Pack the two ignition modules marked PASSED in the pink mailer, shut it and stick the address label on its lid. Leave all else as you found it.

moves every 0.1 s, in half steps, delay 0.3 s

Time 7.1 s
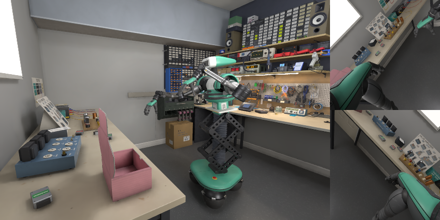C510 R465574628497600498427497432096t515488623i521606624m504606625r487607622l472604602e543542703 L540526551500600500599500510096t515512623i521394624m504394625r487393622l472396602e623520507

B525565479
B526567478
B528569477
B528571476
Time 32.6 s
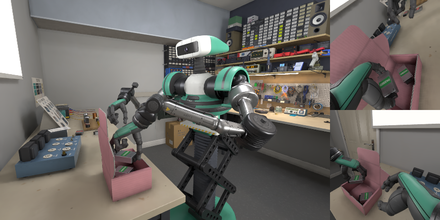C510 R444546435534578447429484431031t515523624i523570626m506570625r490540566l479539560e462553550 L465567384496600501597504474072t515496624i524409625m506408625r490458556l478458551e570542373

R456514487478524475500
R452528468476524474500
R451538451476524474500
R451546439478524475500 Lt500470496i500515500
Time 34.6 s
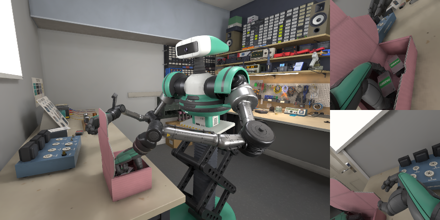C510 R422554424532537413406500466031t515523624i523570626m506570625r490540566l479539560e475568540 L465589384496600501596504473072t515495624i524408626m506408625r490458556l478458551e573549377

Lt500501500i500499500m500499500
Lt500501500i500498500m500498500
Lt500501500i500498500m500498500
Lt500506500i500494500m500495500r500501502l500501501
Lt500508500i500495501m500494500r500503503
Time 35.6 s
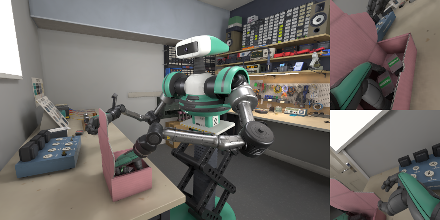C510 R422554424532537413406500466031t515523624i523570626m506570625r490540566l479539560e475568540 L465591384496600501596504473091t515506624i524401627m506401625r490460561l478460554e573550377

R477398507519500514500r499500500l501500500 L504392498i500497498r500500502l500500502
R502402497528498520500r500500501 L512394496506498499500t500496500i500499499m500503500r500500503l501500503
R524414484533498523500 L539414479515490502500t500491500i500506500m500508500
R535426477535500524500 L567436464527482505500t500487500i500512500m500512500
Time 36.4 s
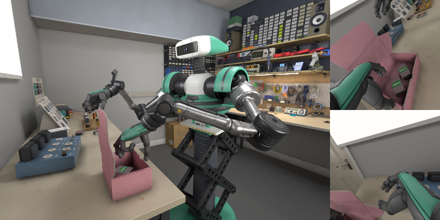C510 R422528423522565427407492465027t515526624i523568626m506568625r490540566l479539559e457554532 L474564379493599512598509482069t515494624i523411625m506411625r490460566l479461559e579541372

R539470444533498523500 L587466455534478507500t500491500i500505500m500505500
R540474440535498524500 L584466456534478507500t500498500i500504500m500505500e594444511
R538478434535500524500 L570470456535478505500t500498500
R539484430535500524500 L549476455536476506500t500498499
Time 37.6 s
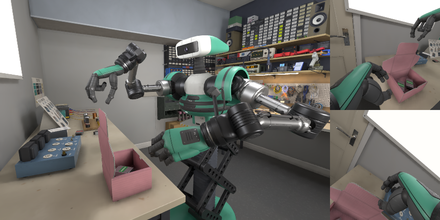C510 R444516387483598489415479452027t515526624i523568626m506568625r490540567l479539559e455512482 L497551355461565565590513540028t515474624i524431625m506431625r490460566l479461559e611532374

L410522463532476506500
L419522464531476507500
L448516477520484505500
L479506492
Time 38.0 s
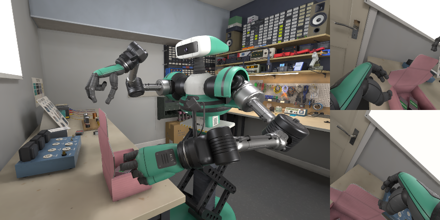C510 R444515387482598490415479452027t515526624i523568626m506568625r490540567l479539559e456509480 L479554347448547571582505556031t515476624i524430626m506431625r490460566l479461559e595542374

L498498499
hold
hold
hold
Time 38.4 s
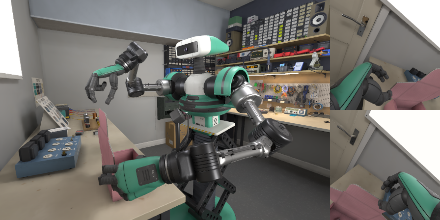C510 R444515387482598490415479452027t515526624i523568626m506568625r490540567l479539559e456509480 L469557343441537572577500564031t515476624i524430626m506430625r490460566l479461559e584546375

R500514500
R502528501
R502538501
R500536500
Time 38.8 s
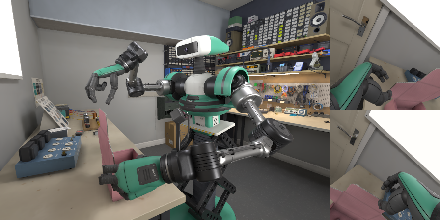C510 R444515387482598490415479452027t515526624i523568626m506568625r490540567l479539559e456509480 L469556343441537571577500564031t515476624i524430626m506430625r490460566l479461559e584546375

R500536500
R500534500502498501500
R500524500
hold
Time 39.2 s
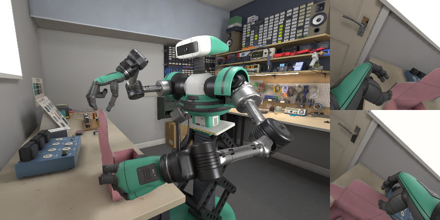C510 R444524387482598489415479452027t515526624i523568626m506568625r490540567l479539559e455514481 L469556343441538571577500564031t515476624i524430626m506430625r490460566l479461559e584546374

hold
Rt500503500i500496500m500497500
Rt500505500i500494500m500495500
Rt500505500i500493500m500495500
Rt500505500i500493500m500495500
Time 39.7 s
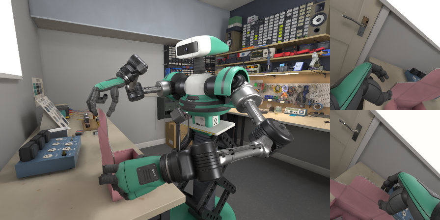C510 R444527387481598490415479451027t515526624i523568626m506568625r490540567l479539559e455515482 L469556343441538571577501564031t515476624i524430626m506430625r490460566l479461559e584546375

Rt500504500i500493500m500495500
Rt500504500i500493499m500494500
Rt500504500i500493499m500494500
Rt500505500i500494500m500494500
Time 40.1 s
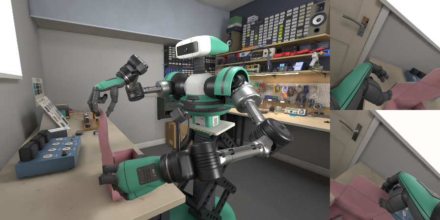C510 R444527387481598490415479451015t515531624i523560626m506562626r490540567l479539559e455515482 L469556343441538571577500564031t515476624i524430626m506430625r490460566l479461559e584546375

Rt500505500m500494500
Rt500501500m500498500
Rt501507498i499495498m500497498r500500499l500500499
Rt501514494i498492496m499495496r500500497l500500498
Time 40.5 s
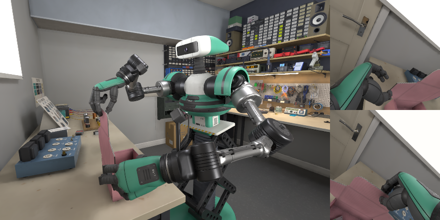C510 R444527387481598490415479451002t515536625i524553626m506555626r490540567l479539559e455515482 L469556343441538571577500564031t515476624i524430626m506430625r490460566l479461559e584546374

R501500503499500502500t502520492i498491496m499493496l500500497
R509500508493500512500i498493496m499495497r500500497
R518502513485500524500m500496498r500500497l501501497
R526504516480500532500t502519493r500500497
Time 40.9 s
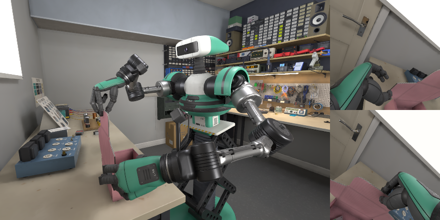C510 R444527387482598490415479451000t515536625i524549625m506551624r490540565l479539558e455515482 L470556343441537571577500564031t515476624i524430626m506430625r490460566l479461559e584546375

R526506516481500535500r500500497l500501498
R524508515482500533500r500500497l500500498
R522510514482500533500e492508516
R520512513482500533500m499497499r500501498l500501498e493506515
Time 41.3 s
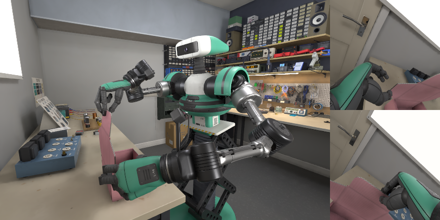C510 R447527388469593482419464454000t515536624i524549625m506550624r490540561l479540555e453518485 L470556343441537571577501564031t515476624i524430626m506430625r490460566l479461559e584546374

R520514513482500533500e495508511
R519520512482500533500e497514508
R519522512482500533500i498492496r499501499l500501499e499514506
R517524511482500533500e501514503
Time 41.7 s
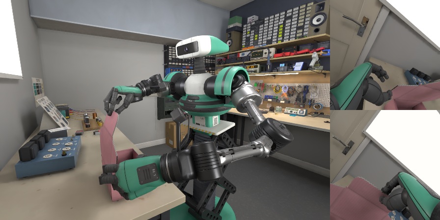C510 R451528391448580471430441460000t515536625i524550626m506550624r491540558l479540553e452520488 L470556343441537571577501564031t515476624i524430626m506430625r490460566l479461559e584546375

R517528511482500533500e503514499
R515532509482500533500m500497498r500501499
R514536508482500533500t502520492
R512544507482500533500e513534494
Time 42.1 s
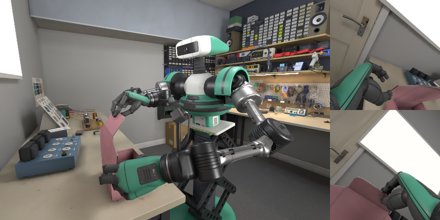C510 R455530393432562461446422469000t515537624i524550625m505550624r490541557l478542551e451522489 L470556343441537571577501564031t515476624i524430626m506430625r490460566l479461559e584546375

R509552505482500533500e518550497
R503560502484500530500e522560502
R498560499489500526500t502514495i498494497m500498499e522556502
R497542498495500516500t501505499i499498500m500499500e515536502
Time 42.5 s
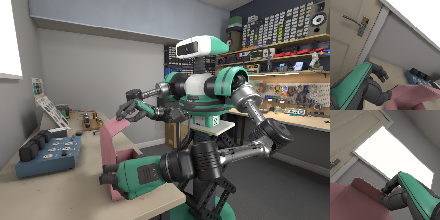C510 R458535395420540454465408481000t515538624i524550625m506551624r490542556l478542551e453527488 L470556343441538571577501564031t515476624i524430626m506430625r490460566l479461559e584546374

R495520497499500506500t500501499i500501500m500501500
Rt500500499i500501500m500501500
Rt500500499i500502501m500502500
Rt500500499i500503500m500503500
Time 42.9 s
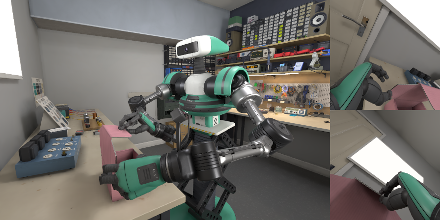C510 R458545395415521451482402490000t515536625i524550626m506551624r490542556l478542551e457537489 L470556343441538571577501564031t515476624i524430626m506430625r490460566l479461559e584546375

Rt500497499i499503499m500506500r500499501l500499501
Rt500494500i501511499m500507501r500497503l500500503
R498502499t500496500i500513498m500506501r500499506l500499504
Rt500500501i499511497r500500505
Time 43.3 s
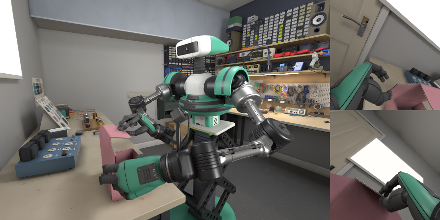C510 R458545395415520451482402490004t515534624i524552626m506553624r490542556l478542551e457537489 L470556343441538571577501564031t515476624i524430626m506430625r490460566l479461559e584546375

Rt500503500i499504498m501501500r500499503l501497504
Ri500498501r500500502l501498503
Ri501496502r500500502l501499503
Ri500496502r500500502
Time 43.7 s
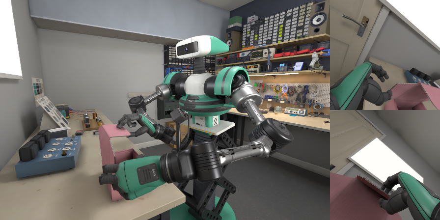C510 R458545395415521451482402490019t515529624i524565624m506562625r490540562l478541555e457537489 L470556343441538571577501564031t515476624i524430626m506430625r490460566l479461559e584546375

Ri500497500r500500502l500500502
Rt500500501m500498500l500500501
R510496506t500493501i500505500m499505500e502510504
R533488518t500492500i500508499m499508499e506528513
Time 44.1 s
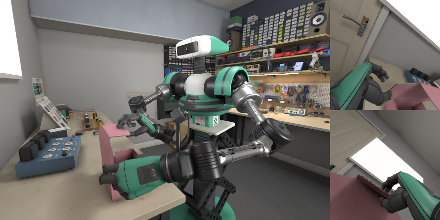C510 R458545395415521451482402490016t515532624i524564626m507563625r490540564l479539559e457537489 L470556343441538571577501564031t515476624i524430626m506430625r490460566l479461559e584546375

R538486533499498494500i499508499m499509499e506540528
R523488543496494483500i499505499e498540546
R498496546492488474500e489538566
R474506543489486468500e483528577
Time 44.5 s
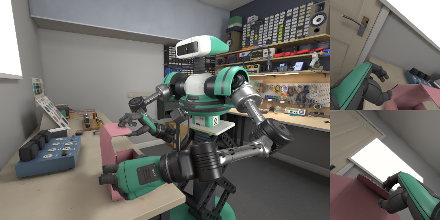C510 R461544396415521451482402489026t515527625i524568626m506568625r490540566l479539559e457539490 L469557343441537571577500564031t515476624i524430626m506430625r490460566l479461559e584546375

R459512540489484465500i500498500m501498500e478512578
R452514539490484463500i501497500e475498579
R455516538492484464500m500496500e476492581
R455514538492486464500i500498501e480488582
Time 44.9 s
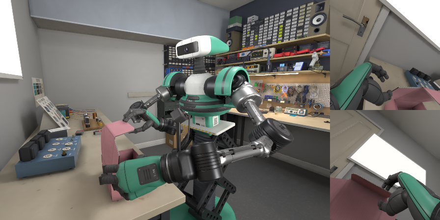C510 R462544404423532445468406492034t515524624i523573625m506574625r490540566l479539559e456547501 L470556343441537571577501564031t515476624i524430626m506430625r490460566l479461559e584546375

R455516538492486464500m499495500e483482584
R454516537490484463500m500497500e487478586
R454516537490484463500m500499500e490472588
R454514537489484465500e493470587
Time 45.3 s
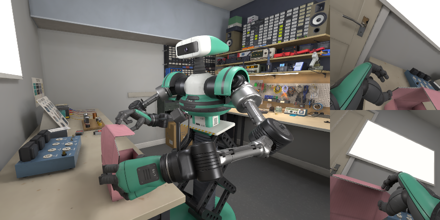C510 R453547412442546433444418493032t515524624i524572626m506571625r490540566l479539559e450544522 L470556343441537571577501564031t515476624i524430626m506430625r490460566l479461559e584546375

R455514538491486466500e497464585
R456516536492484464500
R456512534490484463500
R457514532490484463500
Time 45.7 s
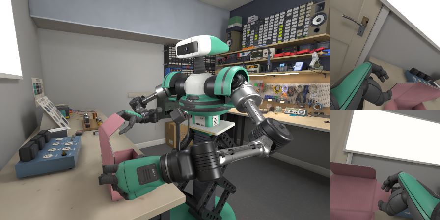C510 R444551420462553424426434490030t515524624i523570626m506569625r490540566l479539559e449538540 L469557343441537571577500564031t515476624i524430626m506430625r490460566l479461559e584546375

R456512529492486464500
R457510523492484464500
R457508516492484464500
R460506511491484466500
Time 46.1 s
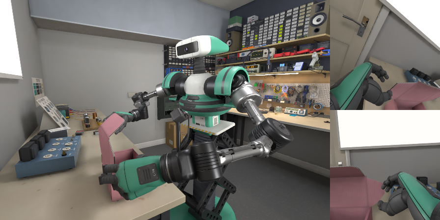C510 R437554425482555418414451486030t515524624i523570626m506569625r490540566l479539559e450533551 L470556343441538571577501564031t515476624i524430626m506430625r490460566l479461559e584546375

R462502500491484466500
R467498489490484463500
R468494480490484463500
R469492474492484464500
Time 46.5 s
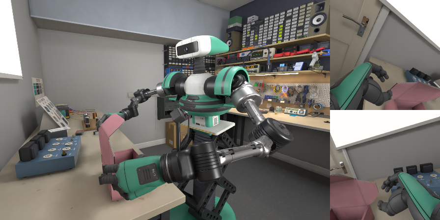C510 R430556429505551414406472478030t515524624i523570626m506569625r490540566l479539559e452527559 L470556343441537571577501564031t515476624i524430626m506430625r490460566l479461559e584546375

R477492476494488472500
R488494488
hold
R502498501500500500500
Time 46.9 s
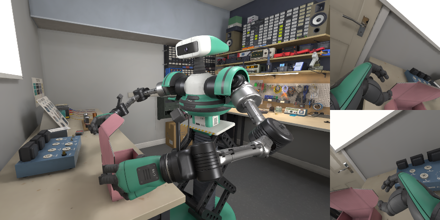C510 R423554424529540413406497467030t515524624i523570626m506569625r490540566l479539559e449523555 L469556343441538571577501564031t515476624i524430626m506430625r490460566l479461559e584546375

hold
hold
hold
R500500500
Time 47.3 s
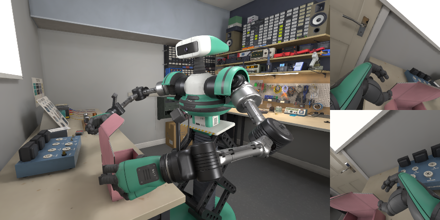C510 R423554424532538413406500466030t515524624i523570626m506569625r490540566l479539559e449522555 L470556343441538571577501564031t515476624i524430626m506430625r490460566l479461559e584546375

R507500493 L496498510
R517500476500502500500 L486498527
R526502462e490516470 L478500540
R529502457e491516466 L476502546501500498500e507500500
R521500466e494512472 L481500538
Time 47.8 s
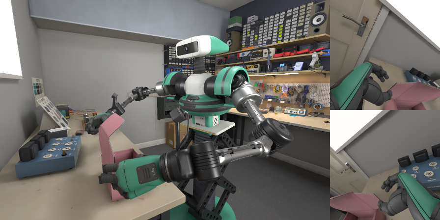C510 R423554423531538413406500466030t515524624i523570626m506569625r490540566l479539559e449523554 L469556344441537571577501564031t515476624i524430626m506430625r490460566l479461559e584546375

R513500482e497508486 L490496520
Re499502497
hold
Rt500504500i500494499m500495500 Lt500496500i500506500m500505500
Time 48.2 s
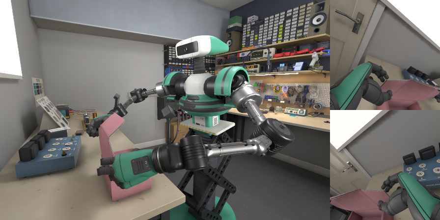C510 R428554415531538413406500467030t515524624i523570626m506569625r490540566l479539559e447526549 L465556352441538571577500564031t515476624i524430626m506430625r490460566l479461559e585546375

hold
Ri500495500m500495500 Lt500496500i500506500m500505500
Rt500503500i500496500m500495500 Lt500496500i500506500m500505500
Rt500503500i500496500m500495500 L500500500i500506500m500505500
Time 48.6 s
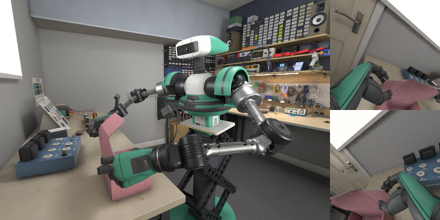C510 R428554415531538413406500467025t515526624i523566625m506567625r490540566l479539559e447526548 L465556353441538571577500564026t515474624i524433626m506433625r490460566l479461559e585546375

Rt500504500i500495500m500495500 Lt500497500i500506500m501505500
Rt500504500i500496500m500495500 Lt499496500i500506500m501505500
Rt500504500i500495500m500495500 Li500506500m500505500
Rt500504500i500495500m500495500 Lt500496500i500506499m500505500
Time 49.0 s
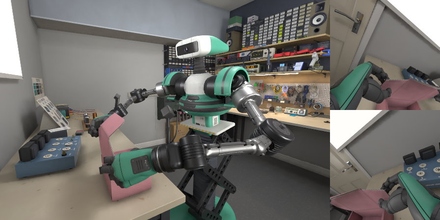C510 R428554415531538413406500467016t515530624i523561625m506560625r490540566l479539559e447526548 L465556353441538571577500564015t516469624i524441626m506439625r490460566l479461559e585546375

Rt500504500i500495500m500495500 Lt500496500m500506500
Rt500504500i500495500m500495500 Lt500496500
Rt500504500i500496500 Lt500495500m500501499
Rt500503499i500499499m500498498 Lt501494498i499503499m499503498r500500499
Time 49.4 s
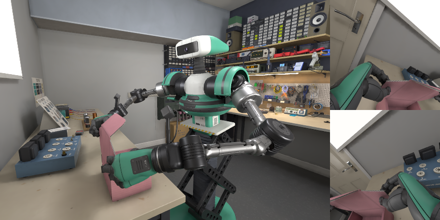C510 R428554415531538413406500467005t515535624i524555625m506554626r490540566l479539559e447526548 L465557353441538571577500564004t515465624i524448626m507446626r490460566l479461559e585547375

Rt501509497i499497498m500495497r500501498l500501498 Lt501488495i498506498m499507496r500500497l500500498
Rt502516494i498494497m499492495r500500497l501500497 Lt502483493i497509496m499510495l501500497
Rt502517493i498493497m499491495r500500497l501500497 Lr500500497
R508500503500510500500i498492497m499490495r500500497l501500498 L508500503500492500500r500500497l501499497
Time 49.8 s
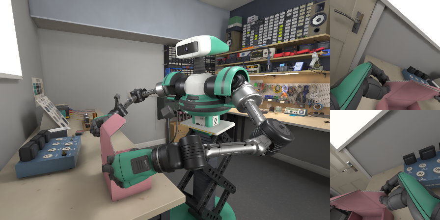C510 R428554415531538413406500467000t515536624i524551625m506553626r490540566l479539559e447526548 L465556353441538571577500564000t515463624i524449625m506447626r490460566l479461559e585547375

R523502509500524500500t502516494r500500497l500500498 L519500512500478500500r500500497
R535502512500534500500r500500497l500500498 L529500522500466500500r500500497l500500498
R541500509500538500500i498493497r500500497l500500498 L530502528498462499500i499508497r500500497l500500498
R538500503500538500500 L525502532500466500500e565456493
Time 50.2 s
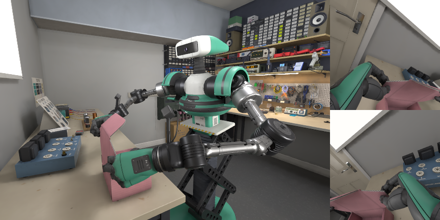C510 R429554415527538411404500471000t515538623i523551625m507552625r490540562l479539556e447527548 L465557353438538569575500567000t515462624i523450625m507448625r490460562l479460555e586547375

R535500496500532500500i499494497r500501498l500501498 L515502533502472501500m499510495r500499498l500499498e543480503
R533500492500528500500 L507500537502478501500e524520517
R535500489500528500500e500534446 L504500540502476501500e510560537
R538502484500534500500i498492497r499501499l500501499e502540428 L501502540500468500500i497509496m498507496r499499499l500499499e500590557
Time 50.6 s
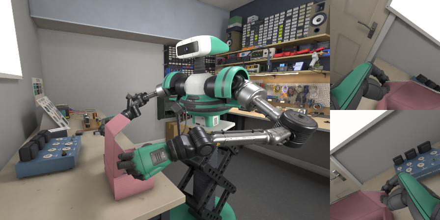C510 R435554417503538408400500496000t515539623i523551625m507552625r490540559l479539553e450534547 L470557357423538552556500583000t515461624i524450625m507448625r490460558l479460553e601539374

R539502479500538500500 L501502540500464500500e486602572
R539502475499538502500 L499504539500462500500t500482493m499505497r500499499e472602579
R537502471500538500500r500501499l500501499e534562399 L495504539503462499500e459594581
R533502469500538500500e550566397 L489504540503462499500e448584581
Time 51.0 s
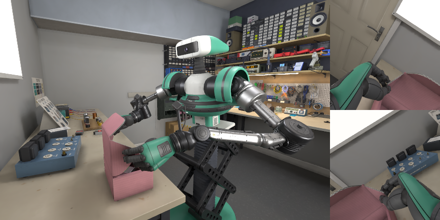C510 R440554416483538409402500518000t516538624i524552625m507551625r490541557l478541552e450541538 L471556364415538536539501592000t516463624i524449625m506450624r490459557l478459552e605548380

R531502465500540500500e560560396 L483504539501462498500m500506498r500498499e437572579
R529502461500538500500t499519493i498492497m499493497r500501499e565548395 L479504541500464500500
R529508468501530498500e564540420 L484508537502476501500
R532518487501514498500e554538463 L500518531503494499500
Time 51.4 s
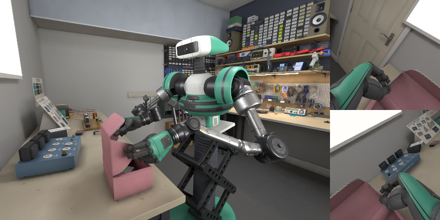C510 R445554412458537417411500545000t517536624i524552625m507551625r490542556l478542551e456552519 L471556369408538512513500599001t517464624i524447626m506449624r490458556l478458551e599566395

R534528502503502499500e545536495 L513528525502508497500t497480493
R532536508504498498500t498518493m498489494e540538511 L521536520502514497500
R528538508502498497500e541536514 L518542516502516497500
R522542506502498497500e542536516 L515546509501516494500
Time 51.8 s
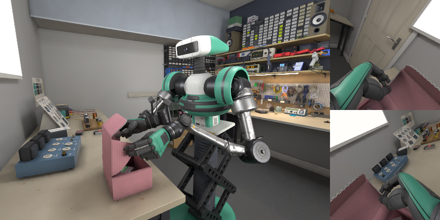C510 R449556410443538427421500562002t517537624i525555626m507553626r490543556l478542551e467561504 L471557374407537497497501600004t517464625i524445626m507447626r490457556l478458551e591575407

R516544508504498498500e542532519 L512548507501516494500
R512544507504498498500m500491496e535526519 L512548503501514494500
R509536505502498497500 L508538503503512495500t503481493m499510495
R504522500502498497500i496486495 L501526503
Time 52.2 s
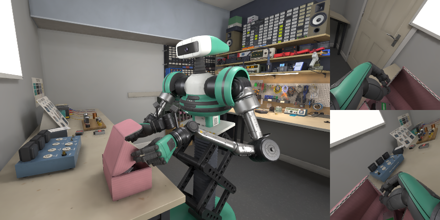C510 R454563413441539429423500564001t516538624i525555626m506552625r490543556l478542551e476568506 L476564376408538504505501600005t513465625i525444627m507446627r490457556l478458551e600573407

L496514502
Lt505480493
Rt500516494i497488495m499491495
Lt504485495i497510496m498508496
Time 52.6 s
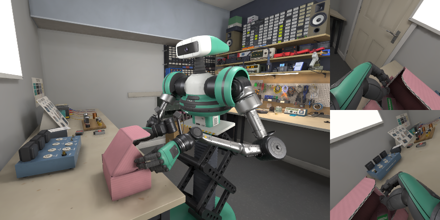C510 R455568415441540430424500564000t516538624i525555626m507552626r490543556l478542551e480572509 L478569376408539508509501600005t512465625i524445626m507446627r490457556l478458551e606571407

Lt501495499i499504499m499503499
Lt500501500i500499500m500499500
R501506494 Lt500501500i500499500m501498500
Ri496487495 Lt500501500i500498500m501497500
Lt500501499i500498499m501497500
Lt500504499i500492500m500493500r500501501l500501501
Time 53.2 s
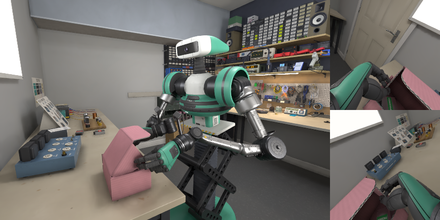C510 R455568415441540430424500565000t516538624i525554626m507552626r490543556l478542551e480572509 L478569377409539509510500599008t512467625i525443627m507446626r490457556l478458551e606571406

Lt501504499i500494499m499493499r500501502l500500503
Lt502501500i499496499m499496499r500502506l500501503
Lt502497500i499500498r500501504l501503504
L504500500t502501500i499497499m500496500r500501507l501502504
